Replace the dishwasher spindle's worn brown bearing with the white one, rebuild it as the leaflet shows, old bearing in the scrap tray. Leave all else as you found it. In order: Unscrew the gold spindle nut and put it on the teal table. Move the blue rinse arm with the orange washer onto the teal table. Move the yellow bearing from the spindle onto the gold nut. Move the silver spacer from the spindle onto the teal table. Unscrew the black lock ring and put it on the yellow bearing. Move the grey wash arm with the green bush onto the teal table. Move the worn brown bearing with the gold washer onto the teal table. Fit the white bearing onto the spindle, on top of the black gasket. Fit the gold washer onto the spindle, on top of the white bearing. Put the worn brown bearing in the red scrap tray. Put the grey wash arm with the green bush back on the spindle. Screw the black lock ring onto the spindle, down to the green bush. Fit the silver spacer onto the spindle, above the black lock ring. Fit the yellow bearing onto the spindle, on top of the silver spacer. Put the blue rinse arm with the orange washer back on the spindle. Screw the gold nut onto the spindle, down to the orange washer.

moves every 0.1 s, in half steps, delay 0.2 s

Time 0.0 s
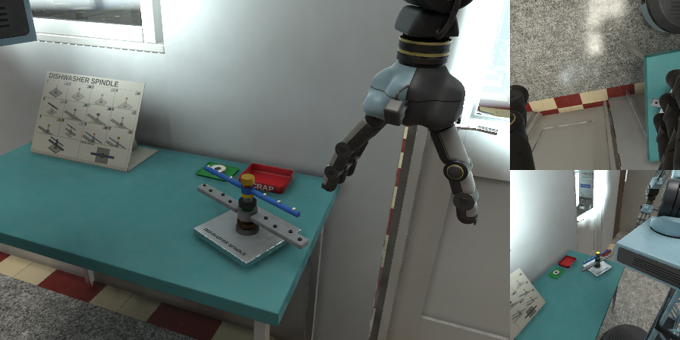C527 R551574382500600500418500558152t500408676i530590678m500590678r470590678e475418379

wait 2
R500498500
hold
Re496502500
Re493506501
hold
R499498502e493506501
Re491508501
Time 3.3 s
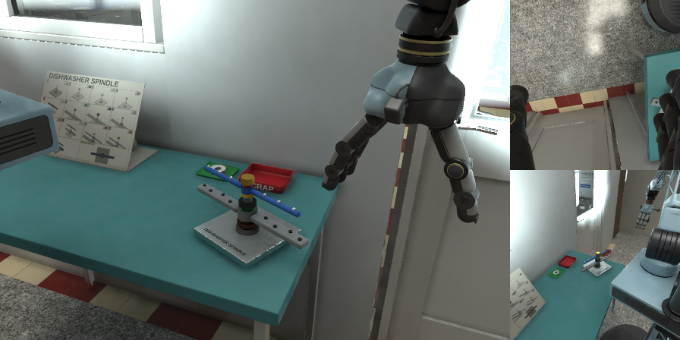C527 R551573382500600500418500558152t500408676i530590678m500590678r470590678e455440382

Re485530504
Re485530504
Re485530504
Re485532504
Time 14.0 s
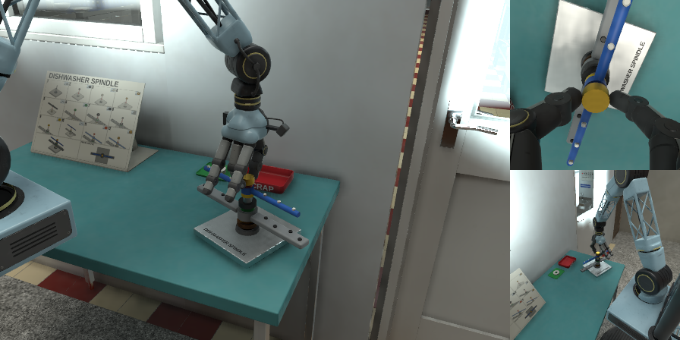C527 R496623485500600500453500412030t500473676i530621660m500527678r470621660e425469452

R499498502500400500500t500526489i500494504m500461481r500494505
R500498500502398501500i500496503m500462482r500493505
R500500500502398501500r500494504e522500464
R500500500500398500500i500501499r500496503
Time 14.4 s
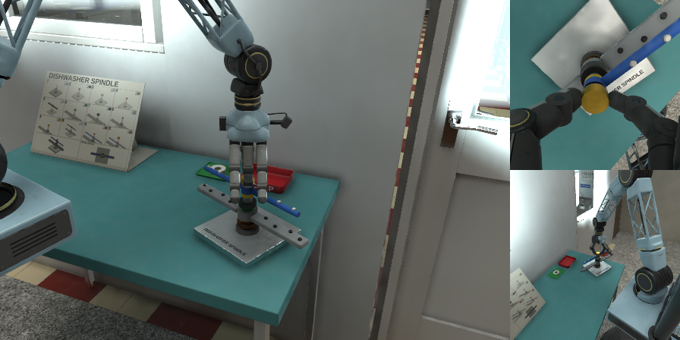C527 R496623484500600500513500401026t500474675i530610669m500524677r470615665e428468447

R500500500500398500500r500495503
R500500500500398500500
R500500500501398503500r500498501e523504462
R500500500501400503500r500497501
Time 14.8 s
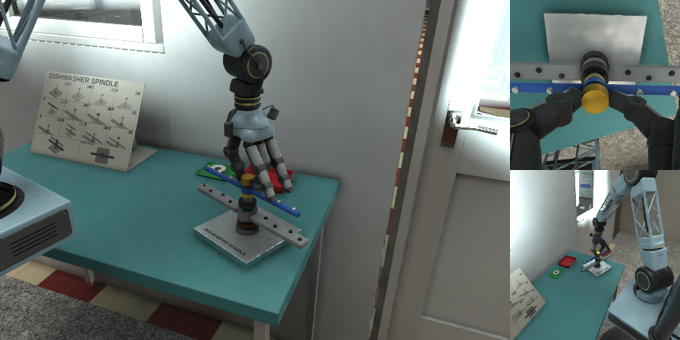C527 R496623484501600500575499434026t500474675i530606672m500524677r470609670e432468440

R500500500502400501500r500496502
R499498502500400500500
R500500500500398500500i500505497r500495503e524508465
R500500500499398502500
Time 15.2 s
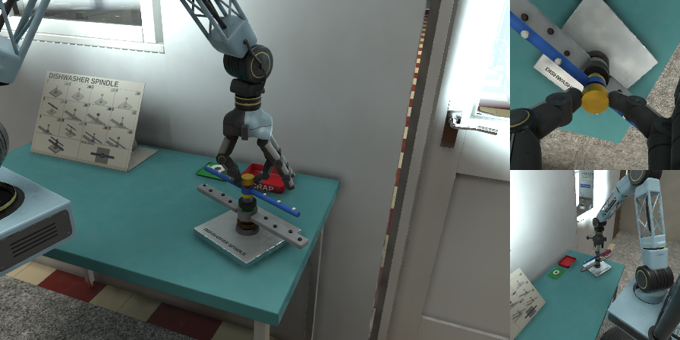C527 R496623484500600500600500491026t500474675i530603673m500524677r470604672e436469434

R500500500501400503500
R499500502499398502500
R499498502500396500500e526512459
R499500502500394500500
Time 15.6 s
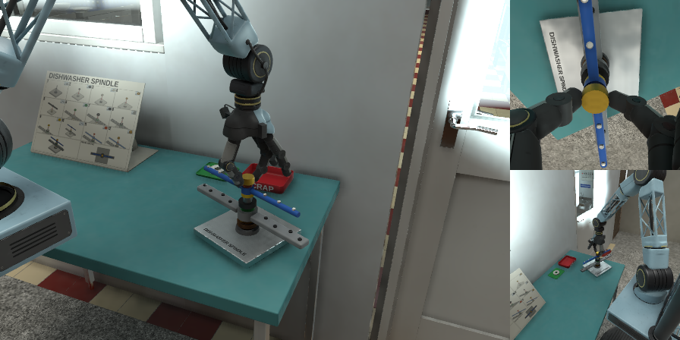C527 R496623484500600500581500559026t500474675i530607671m500524677r470599675e440471427

R500500500502394501500
R499500502499394502500
R499500502499394502500
R499500502500394500500
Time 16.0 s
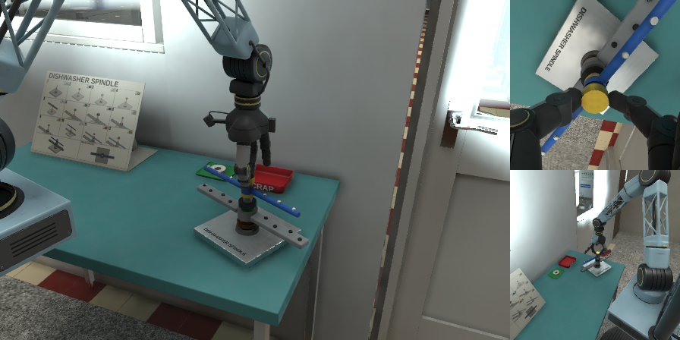C527 R496623484500600500510500599026t500474675i530608670m500524677r470599675e445473418

R499500502500394500500e533526453
R499500502500396500500
R499500502500398500500
R499500502500398500500
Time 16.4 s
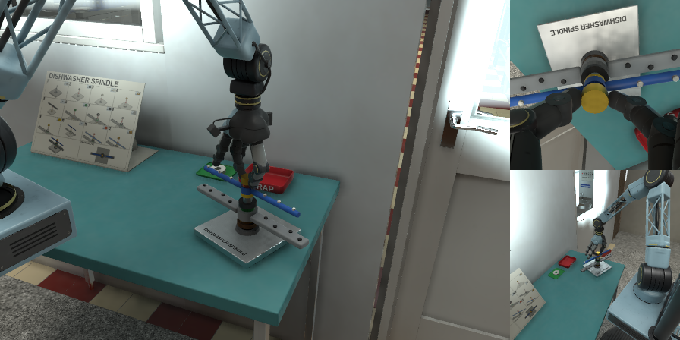C527 R496623484500600500439500579026t500474675i530608670m500523677r470599675e451477410

R499500502500398500500e537536455
R499500502500402500500
R499500502500432500500
R499500502500470500500
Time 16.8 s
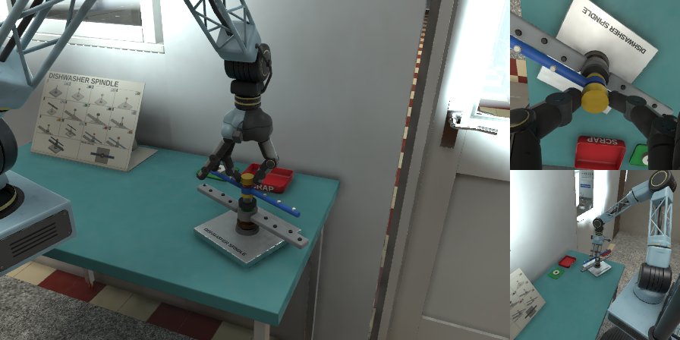C527 R496623484500600500402500519026t500474675i530608670m500523677r470598675e458484401

R499500502500494500500
hold
hold
Rt500516494m500476491
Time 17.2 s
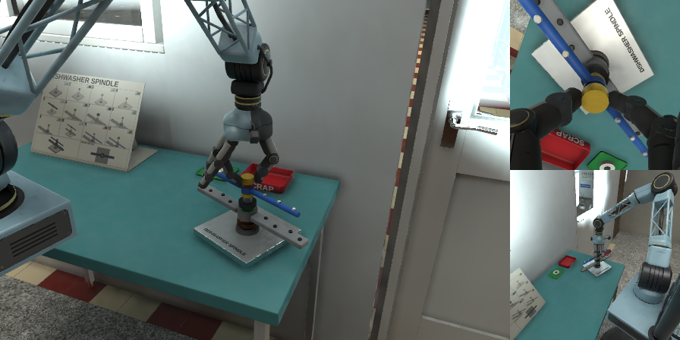C527 R496623484500600500401500488026t500474675i530608670m500523677r470598675e461487397

Rt500503499m500496499
Rt500499500m500500501
R499500502500508500500m500501500
R499500502500540500500t500499500
R500500500500576500500m500500499
R498500499500598500500t500498500m500501499e469468541
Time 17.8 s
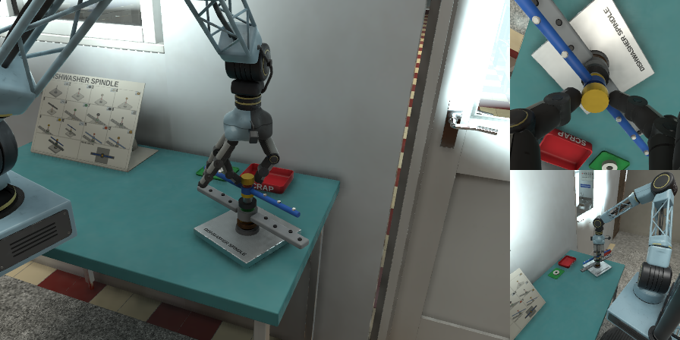C527 R496623484500600500400500493031t500472675i530608670m500526678r470598675e461487397

R499500497500606500500
R501500498500606500500
R500498500498606499500e468472545
R500498500500604500500i500501499r500502499
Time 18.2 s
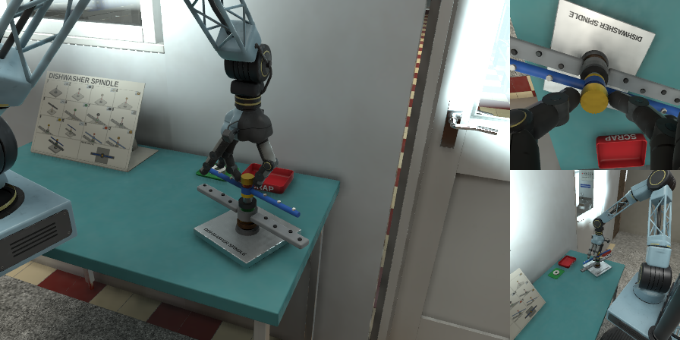C527 R496623484500600500418500558033t500470675i530608670m500527677r470598675e455481405

R501500498500604500500
R500500500500604500500i500504497m500501501r500506497
R499498502500604500500i500507495r500510494
R500498500500606500500t500499500i500506496m500501501r500513492
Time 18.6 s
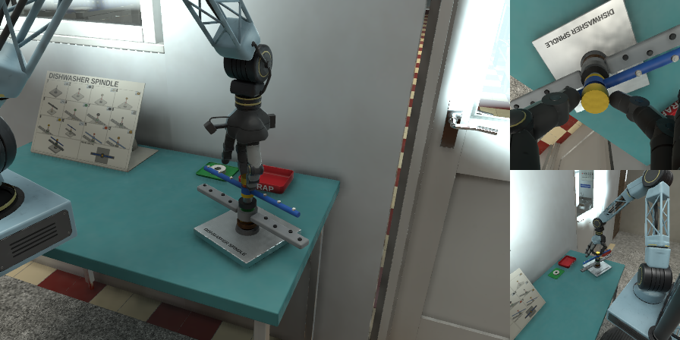C527 R496623484500600500479500598034t500470675i530606672m500527677r470600675e448475414

R499500497500606500500i500512491r500511492e476488535
R500500500500604500500r500509493
R500500500500604500500i500509493m500501500r500508493
R500498500500604500500i500509493r500509493
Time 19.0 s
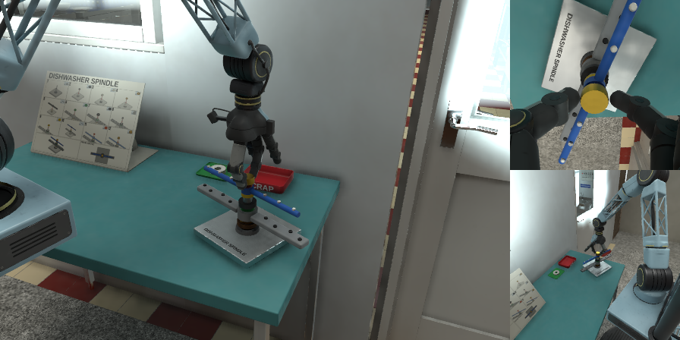C527 R496623484500600500551500586036t500469675i530612667m500528678r470613667e443472422

R497500501500604500500i500509492r500508494
R500500500500604500500r500505496e482494532
R500500500500604500500r500502498
R501500498500602500500
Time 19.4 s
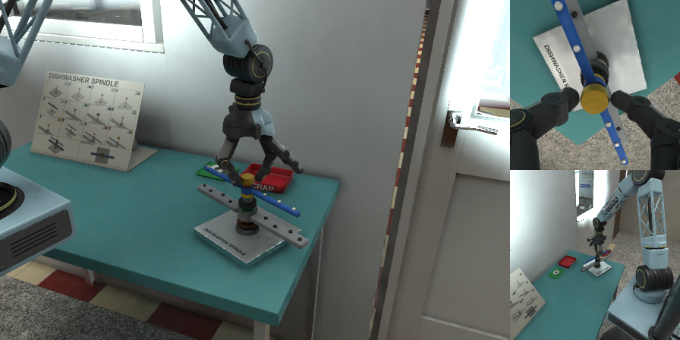C527 R496623484500600501596500528037t500469675i530621660m500529678r470623658e438470430

R498500499500600500500i500501499r500501499
R498498499500598500500
R500498500498600499500
R500500500498600499500e486498529
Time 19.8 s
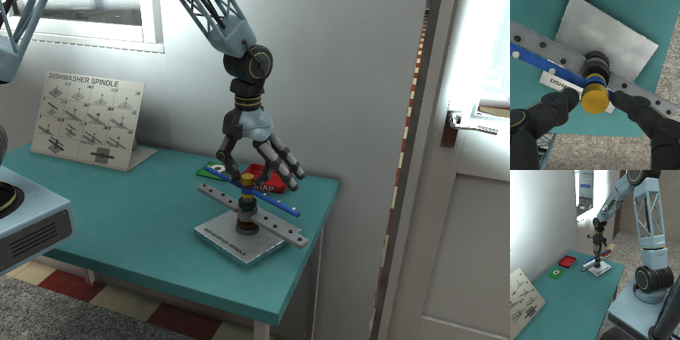C527 R496623484500600501594500466037t500469675i530624657m500529678r470624657e434469436

R499500502500600500500
R500500500500598500500
R500500500500600500500
R499500502498600499500
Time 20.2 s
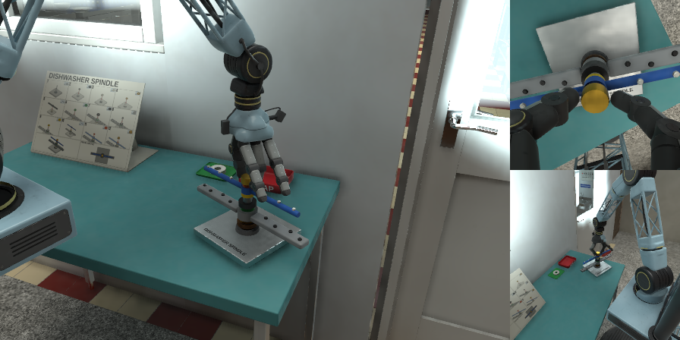C527 R496623484500600500541500409037t500469675i530624657m500529678r470625657e430468442

R500500500498600499500
R500500500500598500500
R500500500500594500500e485504524
R501500498500564500500
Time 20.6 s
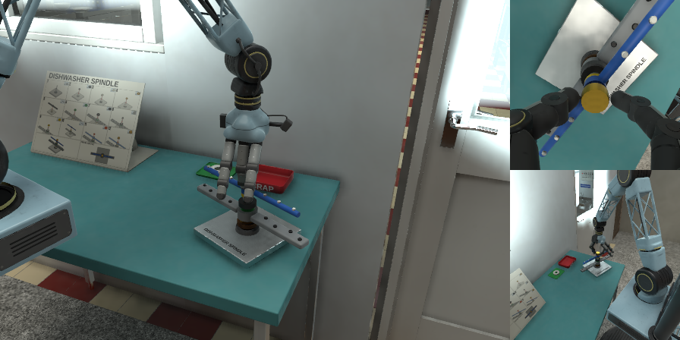C527 R496623484500600500480500402037t500469675i530624657m500529678r470625657e426468449

R501500498498528499500
hold
hold
Rm500499500
